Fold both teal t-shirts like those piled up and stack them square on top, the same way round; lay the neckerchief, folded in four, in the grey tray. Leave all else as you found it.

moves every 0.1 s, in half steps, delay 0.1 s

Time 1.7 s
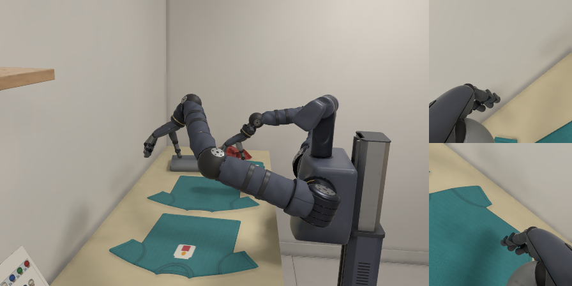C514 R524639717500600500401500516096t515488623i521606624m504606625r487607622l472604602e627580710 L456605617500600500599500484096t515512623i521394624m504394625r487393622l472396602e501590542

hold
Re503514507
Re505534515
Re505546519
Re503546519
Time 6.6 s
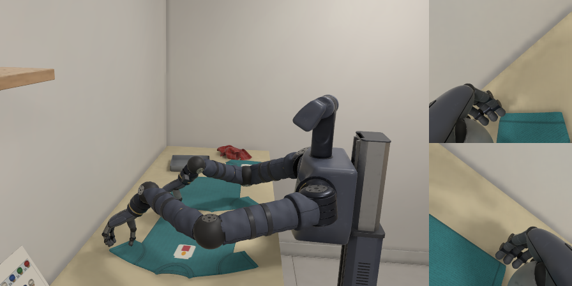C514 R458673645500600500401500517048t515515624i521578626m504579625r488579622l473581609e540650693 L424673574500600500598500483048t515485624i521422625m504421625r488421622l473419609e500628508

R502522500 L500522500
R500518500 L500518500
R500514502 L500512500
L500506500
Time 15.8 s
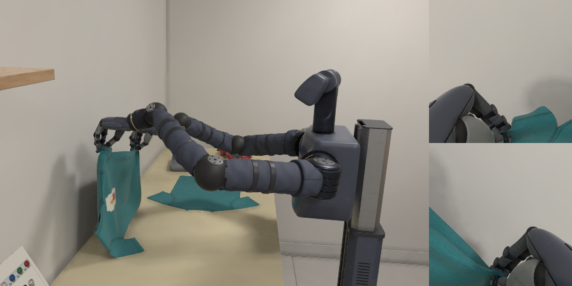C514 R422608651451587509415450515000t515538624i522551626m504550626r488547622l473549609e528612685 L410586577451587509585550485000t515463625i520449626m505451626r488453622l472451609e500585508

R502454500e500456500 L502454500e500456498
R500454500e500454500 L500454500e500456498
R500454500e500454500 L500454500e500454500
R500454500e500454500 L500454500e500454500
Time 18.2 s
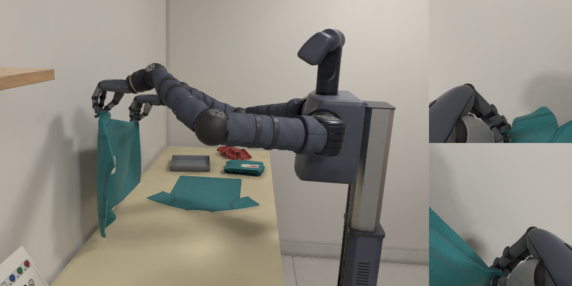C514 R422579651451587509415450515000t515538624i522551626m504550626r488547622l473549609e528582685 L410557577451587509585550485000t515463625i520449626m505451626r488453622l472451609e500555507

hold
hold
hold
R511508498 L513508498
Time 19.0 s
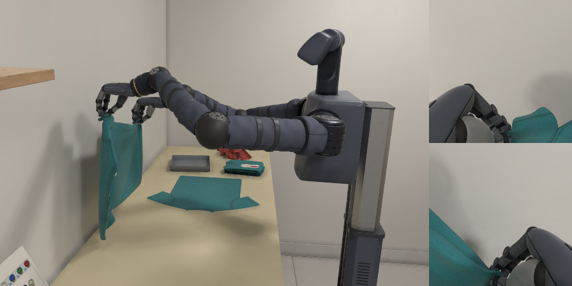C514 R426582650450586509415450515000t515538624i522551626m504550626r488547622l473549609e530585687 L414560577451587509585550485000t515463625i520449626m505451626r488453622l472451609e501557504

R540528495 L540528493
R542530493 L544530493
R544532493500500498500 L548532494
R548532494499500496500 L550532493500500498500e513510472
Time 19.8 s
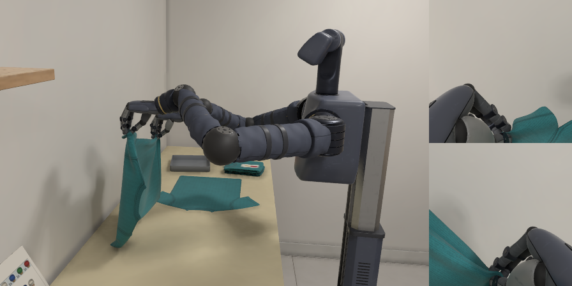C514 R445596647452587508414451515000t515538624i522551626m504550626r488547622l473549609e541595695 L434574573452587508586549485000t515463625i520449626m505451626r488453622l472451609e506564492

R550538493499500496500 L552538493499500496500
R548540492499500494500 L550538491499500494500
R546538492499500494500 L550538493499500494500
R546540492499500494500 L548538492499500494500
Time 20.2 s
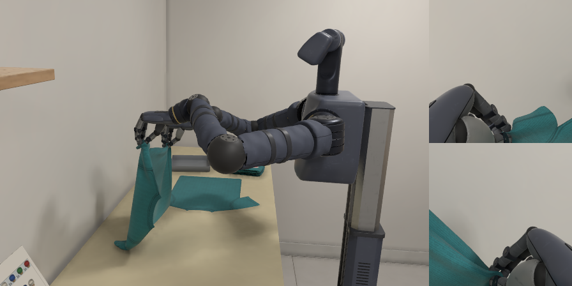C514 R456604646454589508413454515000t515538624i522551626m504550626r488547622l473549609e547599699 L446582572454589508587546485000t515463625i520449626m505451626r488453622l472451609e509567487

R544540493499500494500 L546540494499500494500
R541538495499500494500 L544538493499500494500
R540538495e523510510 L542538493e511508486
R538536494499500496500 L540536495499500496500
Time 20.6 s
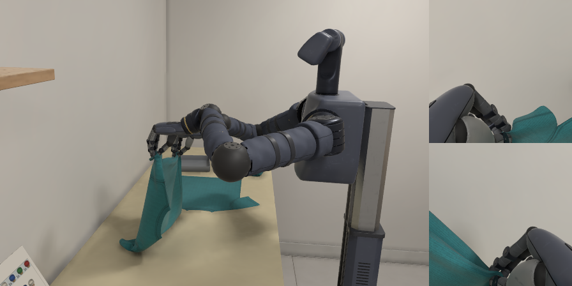C514 R466613644458591507411458516000t515538624i522551626m504550626r488547622l473549609e553603700 L456591570458590507589543485000t515463625i520449626m505451626r488453622l472451609e512571483

R536534494499500494500 L537536496499502494500
R531532495 L533534496
R527532497501500496500 L529530495499500496500
R525528496501500496500 L525526494
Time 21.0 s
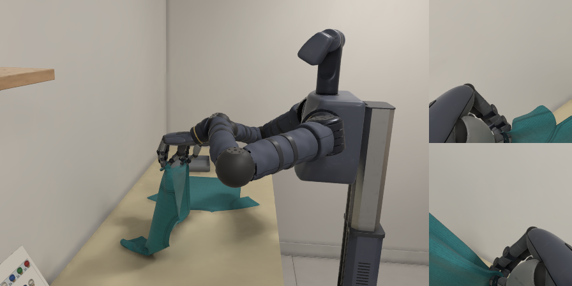C514 R473620643461592507410460516000t515538624i522551626m504550626r488547622l473549609e557606702 L464599569461592507590540484000t515463625i520449626m505451626r488453622l472451609e514574481

R521522498499500496500 L521522498499500496500
R513514498 L513514498
R504504499500500500500
R500500500
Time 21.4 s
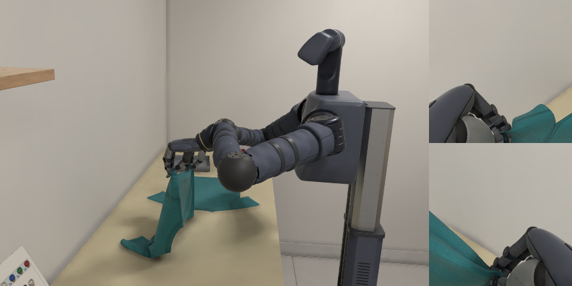C514 R478625642463593506409463516000t515538624i522551626m504550626r488547622l473549609e560608703 L468603568463593506591537484000t515463625i520449626m505451626r488453622l472451609e515576480

hold
hold
hold
hold
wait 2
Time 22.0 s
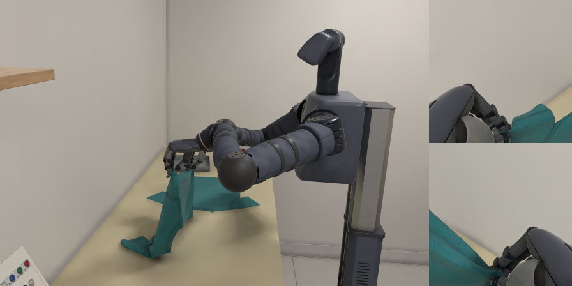C514 R478625642463593507409463516000t515538624i522551626m504550626r488547622l473549609e560608703 L468603568463593506591537484000t515463625i520449626m505451626r488453622l472451609e515576480

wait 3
R502500498 L504502499500508500500
R504502499 L509504497500514500500
R508502499 L511504496498520498500
R510502500500500498500 L513506496499524496500
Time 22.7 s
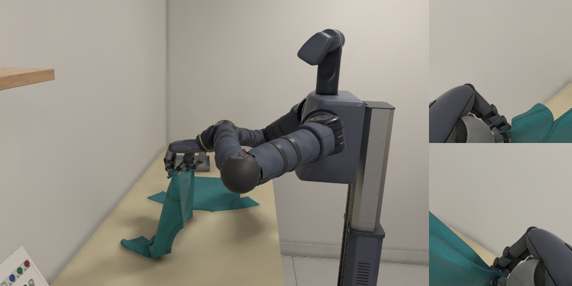C514 R478626642463593507409463516000t515538624i522551626m504550626r488547622l473549609e560608702 L470604568464593509590537477000t515463625i520449626m505451626r488453622l472451609e517576478

R510502500 L515506497499526496500
R509502497 L515506495499528496500
R509502497 L515508495497530495500e532486467
R511504498498500498500 L517508495497530495500e529482473
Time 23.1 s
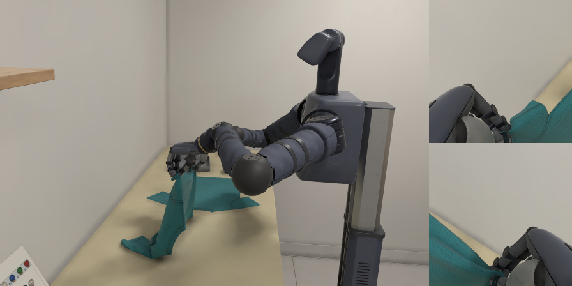C514 R480626642464593507408463516000t515538624i522551626m504550626r488547622l473549609e561608703 L473606567470594514585533459000t515463625i520449626m505451626r488453622l472451609e523574471

R510504500 L517508495497530495500
R510502500 L515508497499532496500
R510504500500500498500 L515508497499530496500
R510504500 L515508495499528496500
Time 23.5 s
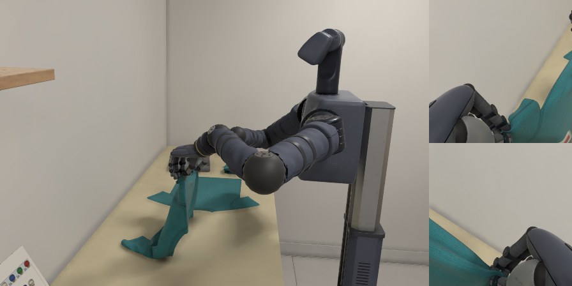C514 R483627641465593506408464516000t515538624i522551626m504550626r488547622l473549609e562608703 L476607566476595518574530439000t515463625i520449626m505452626r488453622l472451609e529571466

R511502498 L513508496497528495500
R509502497 L511506496498526498500
R506502499500500498500 L511504498498520498500
R506502499 L509504497498516498500
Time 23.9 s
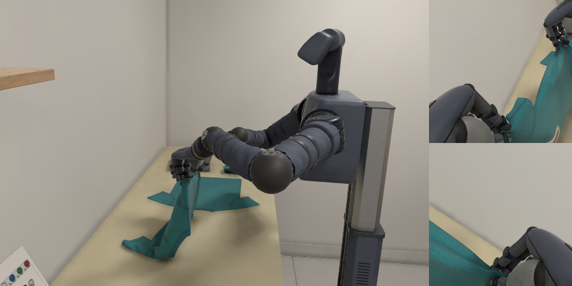C514 R485628641466594506408465516000t515538624i522551626m504550626r488547622l473549609e563609703 L480609565482596521561527426000t515463625i520449626m505452626r488453622l472451609e533569463

L506502499498510498500
hold
hold
hold
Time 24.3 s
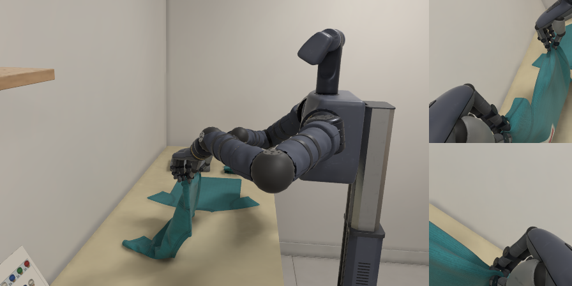C514 R485628641466594506407466516000t515538624i522551626m504550626r488547622l473549609e563609703 L481610565485597521557526422000t515463625i520449626m505452626r488453622l472451609e533569463

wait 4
R504504501 L505506505
R510508502498500498500 L513510508
R514512500499500494500 L518514511
R514512500499500494500 L520518512498500498500
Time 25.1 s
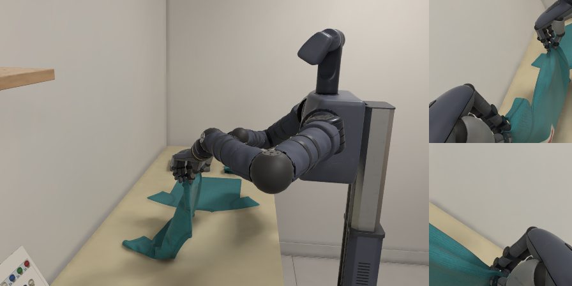C514 R486629641467594506407467517000t515538624i522551626m504550626r488547622l473549609e564609704 L482611566485597521557526422000t515463625i520449626m505452626r488453622l472451609e533570463

R516514501499500494500 L520520514
R518514501499500494500e505496507 L522522516496500497500
R518516499499500494500 L526524517
R518516501499500492500 L527524517
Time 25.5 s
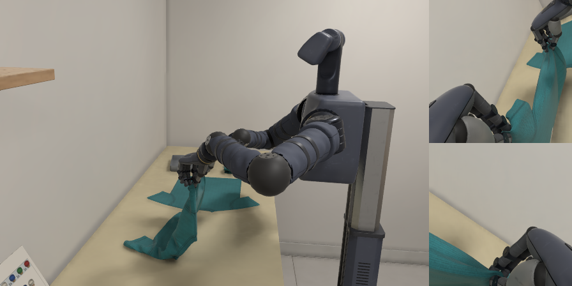C514 R490632641472596505406471517000t515538624i522551626m504550626r488547622l473549609e565609704 L486615569486597519557524422000t515463625i520449626m505452626r488453622l472451609e531572464

R520516501497500491500 L526524517498500498500e488506510
R520516501497500493500 L526524517496500497500
R520518500499500494500 L527522519
R518518499499500492500 L527524519496500497500
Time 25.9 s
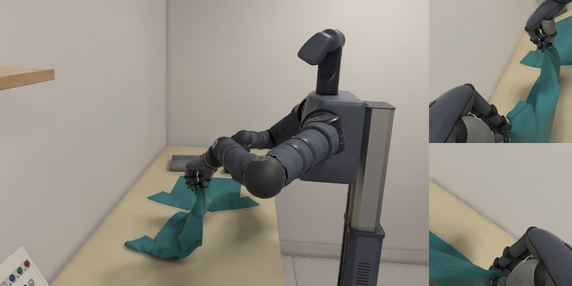C514 R494635641477597504404477517000t515538624i522551626m504550626r488547622l473549609e567609705 L492620573487598517558522421000t515463625i520449626m505452626r488453622l472451609e529574466

R518516501499500492500 L526524517
R518514501499500494500 L524524514
R516514501499500494500 L522520514498500500500
R516514501499500494500 L520518514
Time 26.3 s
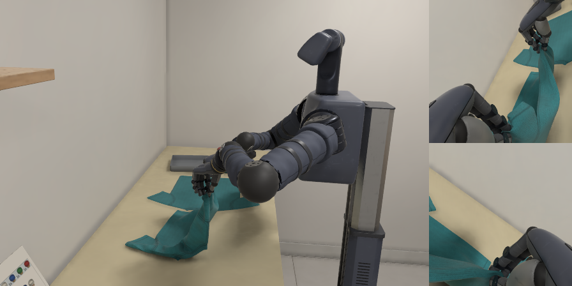C514 R498639641482598503403482517000t515538624i522551626m504550626r488547622l473549609e569610706 L498626576489598516558520421000t515463625i520449626m505452626r488453622l472451609e526578469

R514512500499500494500 L516516511498502498500
R510510500499500496500 L515512509
L507506505498500500500
hold
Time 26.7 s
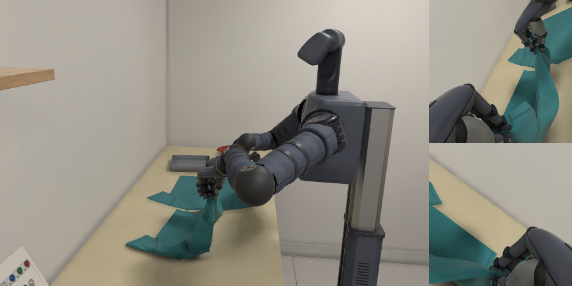C514 R501642641486599502403486517000t515538624i522551626m504550626r488547622l473549609e571610706 L501629579490598515558518420000t515463625i520449626m505452626r488453622l472451609e525581471

hold
L500500500
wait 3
R506506501500500498500 L509508497500498500500
R512512502 L517516495
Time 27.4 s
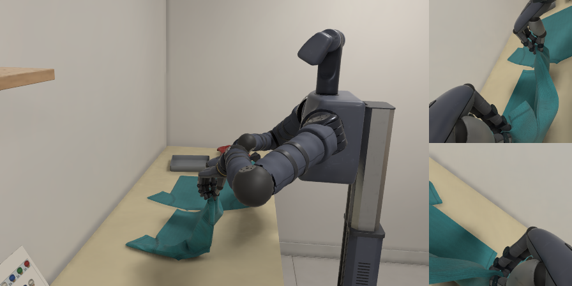C514 R501642641486599502403486517000t515538624i522551626m504550626r488547622l473549609e571610706 L502630579489598514558518420000t515463625i520449626m505452626r488453622l472451609e524581472

R518516501498500498500 L523522494498496498500
R520518501499500496500 L528526493498496498500
R522522502 L530528493498494498500
R522524502499500496500 L532530491498494498500
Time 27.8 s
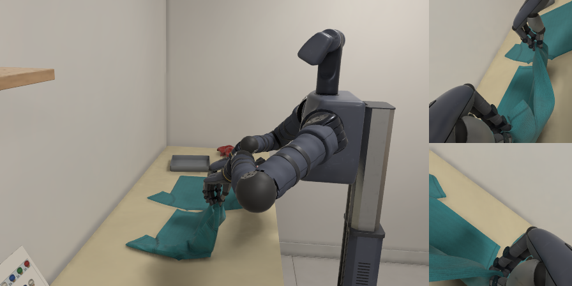C514 R505646642489599502402488518000t515538624i522551626m504550626r488547622l473549609e573610707 L507635577490599513560516422000t515463625i520449626m505452626r488453622l472451609e526584471

R524524502499500494500 L534532492498494498500
R524524502 L534536490496494499500
R524526502499500496500 L532536491496496497500
R524526504499500494500e513494506 L519524495
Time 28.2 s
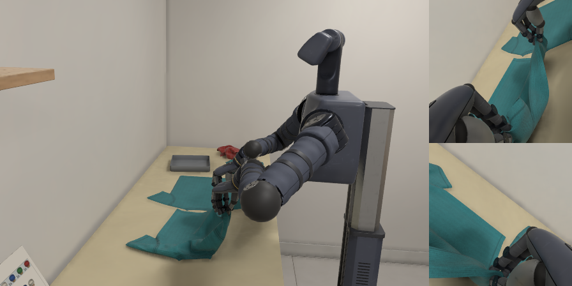C514 R511651642492600501402492518000t515538624i522551626m504550626r488547622l473549609e577611708 L514642575491599510564514425000t515463625i520449626m505452626r488453622l472451609e529590471

R516516503
hold
hold
hold
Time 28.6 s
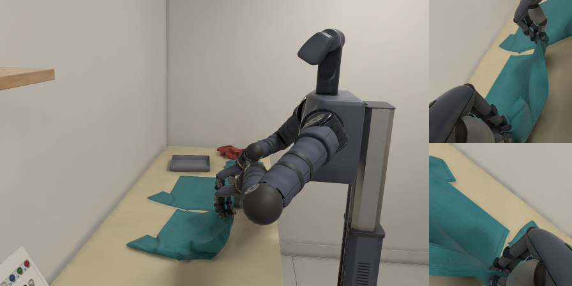C514 R513654642494600501402494518000t515538624i522551626m504550626r488547622l473549609e579610709 L516644575492599510565513425000t515463625i520449626m505452626r488453622l472451609e530592471

hold
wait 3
R504506501 L507508497500496500500
R508510499 L511516494498494498500
R506508499 L509512495
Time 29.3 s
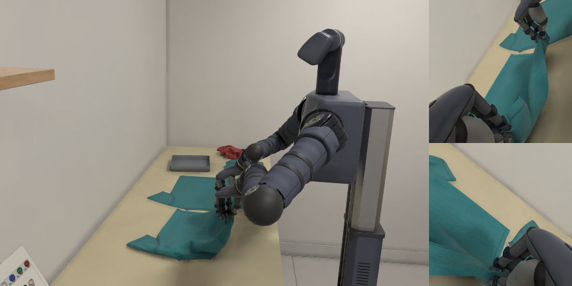C514 R514655642494600501402494518000t515538624i522551626m504550626r488547622l473549609e580610709 L517646574492599510566513426000t515463625i520449626m505452626r488453622l472451609e530592471

hold
hold
hold
hold
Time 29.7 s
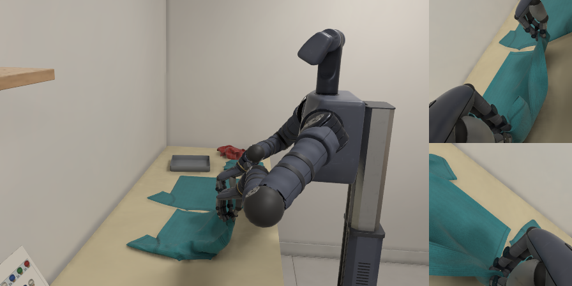C514 R514656642494600501402494518000t515538624i522551626m504550626r488547622l473549609e580611709 L517646574493599509567512426000t515463625i520449626m505452626r488453622l472451609e531593471

R502500500
L502500500e498494502
R500502500e502490500 Le500490502
Re504484499 Le504488501
Re507480497 Le506484501
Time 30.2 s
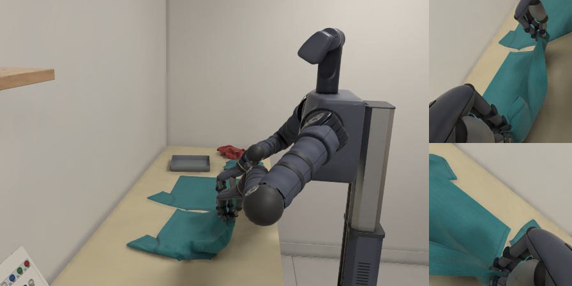C514 R514656642494600501402494518000t515538624i522551626m504550626r488547622l473549609e581610709 L517646574493599509567512426000t515463625i520449626m505452626r488453622l472451609e531592471

Re507476495 Le506482501
Re507474495 Le506480503
Re509472495 Le508478503
Re509472494 Le508476503
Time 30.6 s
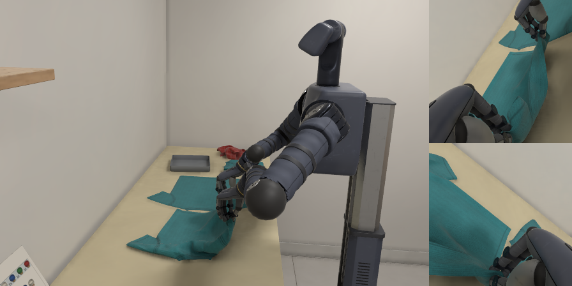C514 R514656642494600501402494518000t515538624i522551626m504550626r488547622l473549609e582605708 L518646574493599509567512426000t515463625i520449626m505452626r488453622l472451609e532588471

Re507472493 Le508478503
Re505474495 L500500498e506480503
Re505478495 Le506482503
R500498500e505482497 Le504486503
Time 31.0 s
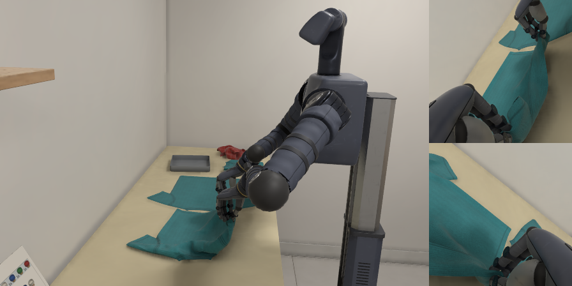C514 R514656642494600501402494518000t515538624i522551626m504550626r488547622l473549609e583599706 L517646574493599509567512426000t515463625i520449626m505452626r488453622l472451609e533583472

Re502486498 L500498500
hold
hold
R502500500 L502502498
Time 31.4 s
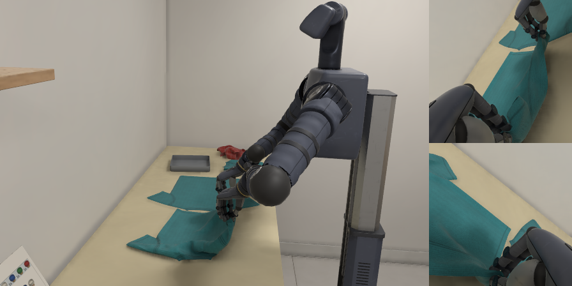C514 R514656642494600501402494518000t515538624i522551626m504550626r488547622l473549609e584596706 L517646574493599509567512426000t515463625i520449626m505452626r488453622l472451609e534581473

R506506501500500498500 L509510495498496500500
R512514500 L518520491498492498500
R516520499498500498500 L524526488498490498500
R518522499 L525530484496490497500
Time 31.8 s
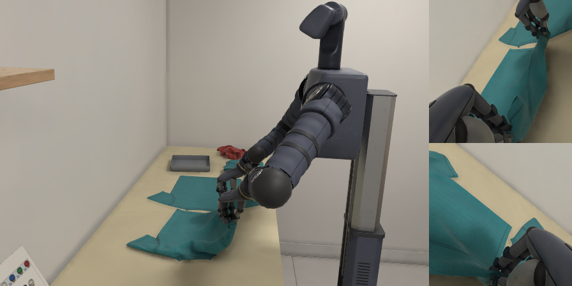C514 R515657642495600501402495518000t515538624i522551626m504550626r488547622l473549609e585596706 L519649573493599508569511428000t515463625i520449626m505452626r488453622l472451609e535583473

R518524501500500498500 L527532484494490497500
R518526501 L527532486497490495500
R518524501498500498500 L527532486497490495500
R520524501499500496500 L527534484496490497500
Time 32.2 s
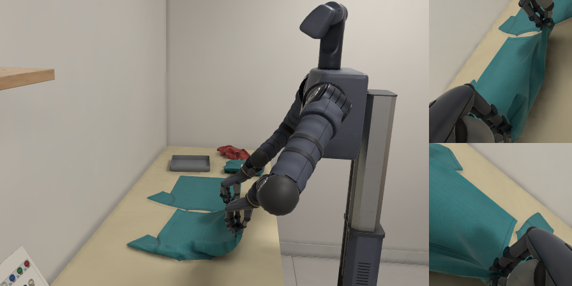C514 R519663642496600501402496518000t515538624i522551626m504550626r488547622l473549609e587597705 L525656570495600505574507433000t515463625i520449626m505452626r488453622l472451609e540587473

R518524501 L527532484496490497500e511514506
R518522499 L527530486497490495500e509514506
R516520499500500498500 L522528488497490495500
R514520500 L520528487496492497500
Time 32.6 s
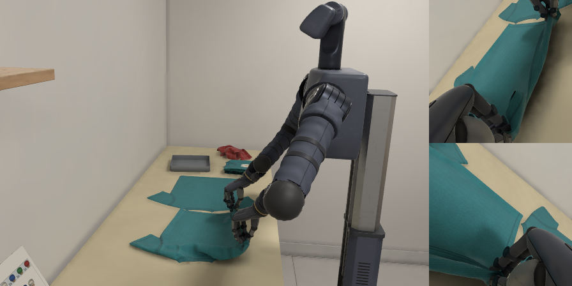C514 R524668642498600500402498518000t515538624i522551626m504550626r488547622l473549609e590598705 L531663566498600502579503439000t515463625i520449626m505452626r488453622l472451609e543590473

R512518500498500498500 L518522489496492497500
R512514500 L516518491496494497500
L509510495
hold
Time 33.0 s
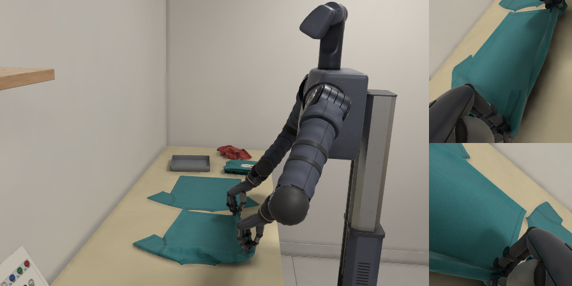C514 R526672642500600500402500518000t515538624i522551626m504550626r488547622l473549609e591599704 L535668564500600500583500444000t515463625i520449626m505452626r488453622l472451609e546593473

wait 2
R500500500
hold
R502500500500500498500 L498494502500498500500
R502498500501500496500 L493486503498494498500
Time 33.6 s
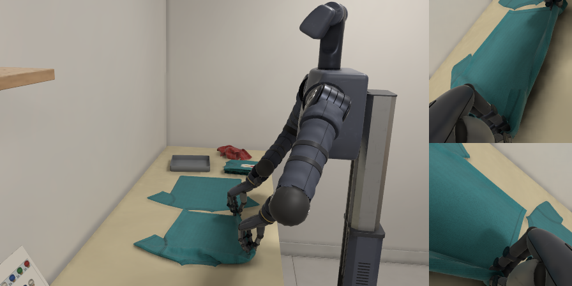C514 R527672642500600500402500518000t515538624i522551626m504550626r488547622l473549609e591599704 L535668564500600500583500444000t515463625i520449626m505452626r488453622l472451609e546593474

R502496498499500496500 L491480505497492493500
R502496498499502494500 L489474506497492493500
R504498499499502492500 L485472505495490493500
R504498499497502491500 L483472505495488491500
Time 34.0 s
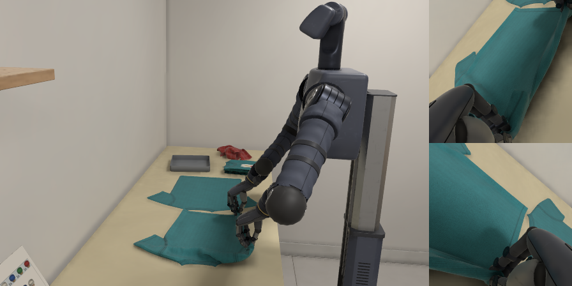C514 R527671642504600499402504519000t515538624i522551626m504550626r488547622l473549609e591599705 L533663565504600498586496449000t515463625i520449626m505452626r488453622l472451609e544593475

R504496499497502491500 L479474506495488491500
R504496501499504492500 L474476508495488491500
R502498500499504492500 L468476509494486491500e468496519
R502500500497502491500 L462478506494486489500e466492520
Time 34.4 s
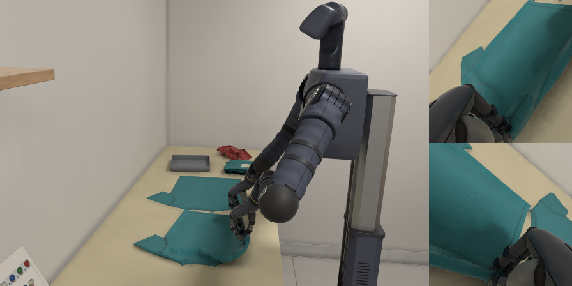C514 R529671642510599498403511521000t515538624i522551626m504550626r488547622l473549609e589598705 L529658566511599495590488458000t514463625i520449626m505452626r488453622l472451609e540593477

R500500500498502489500 L456482507496486489500e468492519
R500500500498502489500 L452484508496486487500
R498500500498502489500 L448486507496484487500
R498500502498500489500 L446490509496484487500
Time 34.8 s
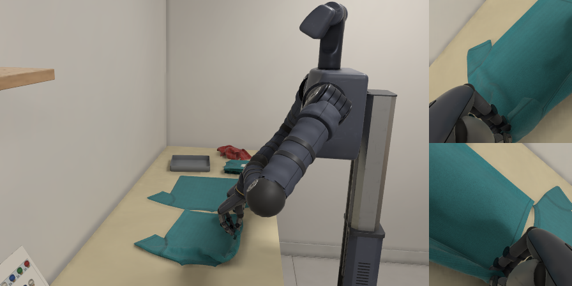C514 R529671642518598496404518522000t515538624i522551626m504550626r488547622l473549609e588598704 L519654568521598493592478469000t514463625i520449626m505452626r488453622l472451609e533592481

R498500500498500489500 L446496509496488489500
R498502500498500489500 L446506509496494489500
R496504501498500489500 L448518509497496491500
R496506501498500489500 L450526509497496491500
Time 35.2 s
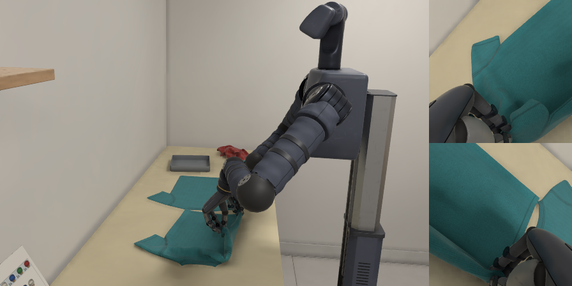C514 R529671642525597494406526522000t515538624i522551626m504550626r488547622l473549609e585598704 L508654569530595492592469477000t514463625i520449626m505452626r488453622l472451609e528591486

R496506499498500489500e482496499 L454532506497496491500e481500525
R496504499498500489500 L458532507497498491500
R496504501498500489500 L464534506499498494500
R496506501497500491500 L471534505499498496500
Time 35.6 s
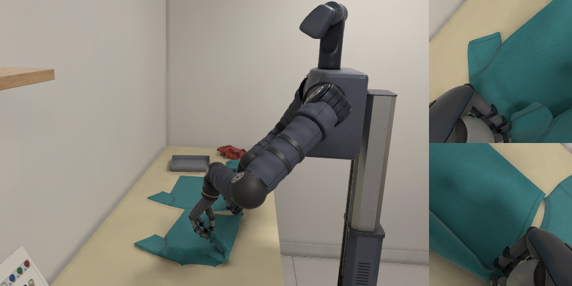C514 R528672642533594492408534521000t515538624i522551626m504550625r488547622l473549609e582597704 L498661571536593491590463479000t514463625i520449626m505452626r488453622l472451609e524591492

R496506501497500491500 L477534504499500496500
R496506501497500491500 L479532504499500496500
R496506501499500494500 L481532503
R494506501499500496500 L486530502500500498500
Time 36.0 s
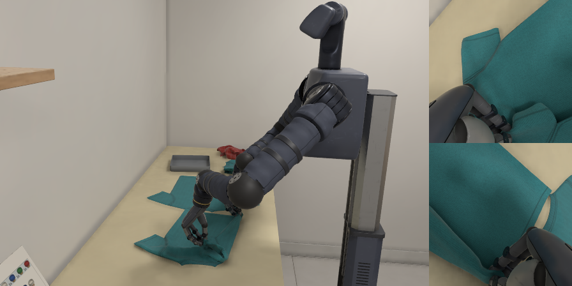C514 R527674642539592491411540520000t515538624i522551626m504550625r488547622l473549609e580598703 L493668572540591490589459480000t514463625i520449626m505452626r488453622l472451609e522594497

R496504499499500496500 L491522503500500498500
hold
hold
hold
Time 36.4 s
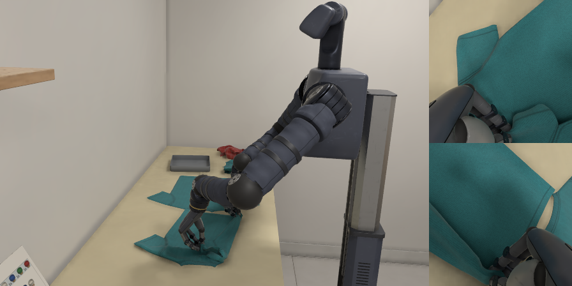C514 R527674642541591490412542520000t515538624i522551626m504550625r488547622l473549609e578598702 L491672573541591490589458480000t514463625i520449626m505452626r488453622l472451609e522595499

hold
hold
R498498502t503524490i498486494m500495497r500503500l499503501 L498500500t504473488i499515494m499504497r499496500l499497501
R496498501t501505497i499502500m499508500r499514502l498510501 L496500499t502493496i501496500m499491499r499487501l498487502
R494498501t500486500i499517501m500523502r499523501l498523501 L494498501t501514500i502481500m499474502r499477502l499475501
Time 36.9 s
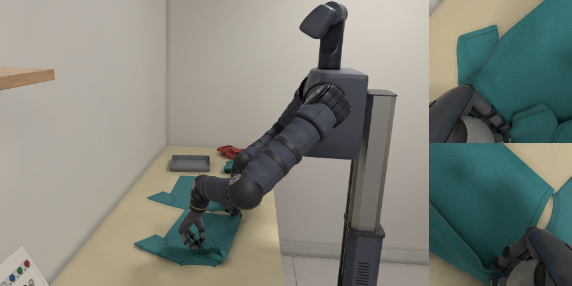C514 R527674642541591490412542520000t515538624i524551626m504551625r488549622l472551610e578598702 L491672572541591490589458480000t513463625i518449626m504451625r487451622l471449610e522595499

R494498501t500479501i499526501m500520501r500524499l501526499 L494498501t502521500i502477501m500471502r500479500l501474499
R494496501t500477501i498522499m501512499l502518499 L494498501t500522501i501480499m500482500r501487499l502484498
R496496501t500489500i499511498m500508498r501508499 L496498501t500511500i501489498r501492498l502493498
R496498501l501503499 L496498501t500503500r501494499
